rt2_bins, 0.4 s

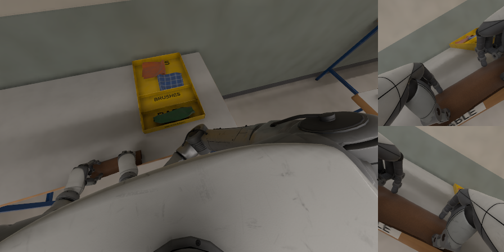R 318 226 826, 35 13 -93, 94 -4 35, 23, tips 14 24 134, 16 79 136, 7 48 80, -11 43 71. L 319 366 827, 33 -16 -93, -94 4 -34, 23, tips 14 -24 134, 16 -78 135, 7 -47 80, -11 -43 71. Base. Camera 111 -16 1462, 42 -14 -90, -31 -95 0

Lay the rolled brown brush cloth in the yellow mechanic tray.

0 129 128 128 128 133 128 187 128 127 128 128 128 128 128 128 128 128 128 128 128 128 128 128 138 128 245 129 118 126 129 135 127 128 128 125 128 128 126 128 128 128
